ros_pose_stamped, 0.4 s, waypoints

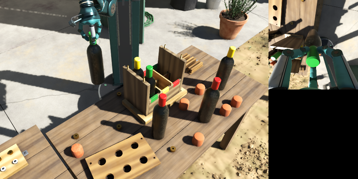R 523 -209 428, 0 0 -100, -98 -19 0, 26, tips 0 -21 152, 18 10 152, -19 11 151. Base. Camera 1466 -148 1037, -69 10 -72, 15 99 0
pose: {position: {x: 0.5234, y: -0.2094, z: 0.4275}, orientation: {x: 0.772, y: -0.635, z: -0.002, w: 0.002}}
gripper: {position: 0.0263}
thumb: {thumb_x: 0.0000, thumb_y: -0.0214, thumb_z: 0.1519}
index: {index_x: 0.0179, index_y: 0.0103, index_z: 0.1517}
middle: {middle_x: -0.0193, middle_y: 0.0111, middle_z: 0.1509}
base: {forward: 0.0000, left: 0.0000, turn_left: 0.000}

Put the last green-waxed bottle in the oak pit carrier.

pose: {position: {x: 0.5215, y: -0.2076, z: 0.4324}, orientation: {x: 0.773, y: -0.635, z: -0.001, w: 0.000}}
gripper: {position: 0.0116}
thumb: {thumb_x: 0.0000, thumb_y: 0.0032, thumb_z: 0.1382}
index: {index_x: -0.0080, index_y: -0.0096, index_z: 0.1318}
middle: {middle_x: 0.0057, middle_y: -0.0069, middle_z: 0.1330}
base: {forward: -0.0963, left: -0.0111, turn_left: 0.237}
